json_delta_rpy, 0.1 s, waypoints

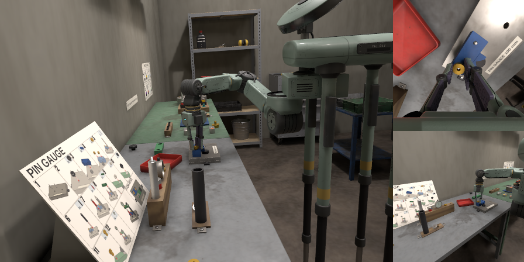R 592 -14 74, 0 0 -100, -74 -67 0, 24. Base. Camera 371 1189 446, 17 -95 -25, -99 -16 -7

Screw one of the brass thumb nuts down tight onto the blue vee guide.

{"arm": {"position": {"x": 0.4, "y": -0.6, "z": 0.7}, "rotation": {"roll": 0.0, "pitch": 0.0, "yaw": -54.0}, "grip": 0.12}, "base": {"forward": -0.1, "left": 0.1, "turn_left": 0.0}}
